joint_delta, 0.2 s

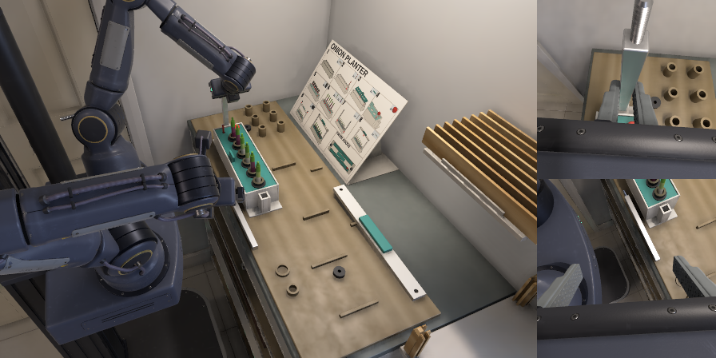R joints -18 -32 -20 131 6 67 -75, 244 -189 278, 21 58 -79, 94 -34 0, 110. L joints -15 28 -2 108 -64 82 138, 425 303 199, 1 74 -67, 100 -1 0, 15. Torso joints 582. Base. Camera 144 -745 854, 28 67 -69, 93 -38 0

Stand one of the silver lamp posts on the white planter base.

L504518495510492483522485 B500500500
